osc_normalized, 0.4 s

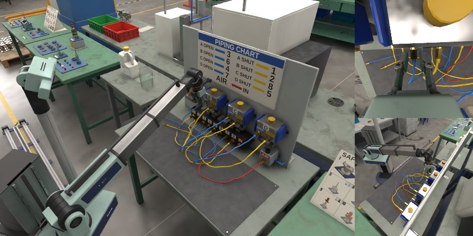R 452 842 229, 14 23 -96, 85 -53 0, 28. Base. Camera 750 -449 1125, -27 75 -61, 95 31 -4

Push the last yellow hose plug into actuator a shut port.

[-0.042, -0.066, 0.166, 0.003, -0.001, 0.042, 0.42, 0.000, 0.000, 0.000]
